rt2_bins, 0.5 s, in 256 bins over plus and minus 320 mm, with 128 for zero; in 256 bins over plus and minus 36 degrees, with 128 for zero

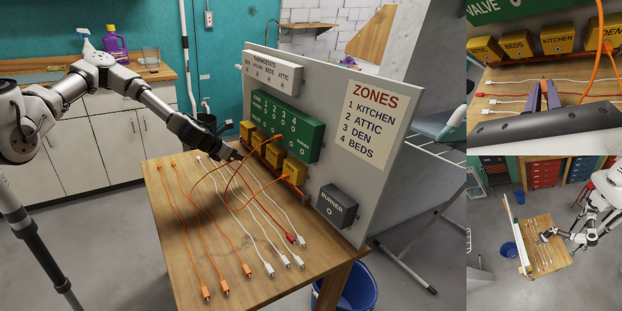R 820 80 115, 76 16 -63, 19 -98 -1, 13. Base. Camera 494 -615 585, 34 78 -52, 91 -40 0

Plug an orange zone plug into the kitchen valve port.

0 154 120 121 129 129 98 255 128 128 128
